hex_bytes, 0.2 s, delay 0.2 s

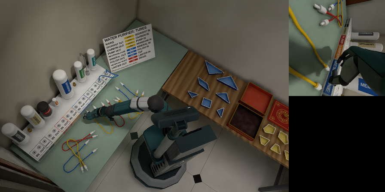R -230 1535 620, -37 73 58, -84 1 -55, 16, tips 17 24 106, 17 67 107, 6 44 74. Base. Camera 1580, 10 89 45, 99 -11 0

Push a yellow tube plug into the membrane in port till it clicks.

8227F985D800800800D9A7F77EA8167EB8308118007FD822800800800
